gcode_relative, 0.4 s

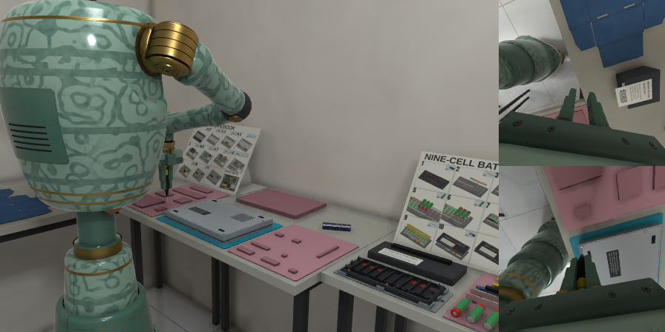R 335 18 120, 1 0 -100, 93 -36 1, 12. L 264 387 199, 1 0 -100, 76 64 1, 22. Base. Camera -785 -831 506, 88 42 -22, 43 -90 1

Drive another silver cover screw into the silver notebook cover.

T1 G91 G1 X-0.4 Y0.0 Z-2.6 A0.0 B0.0 C14.8 S0.4
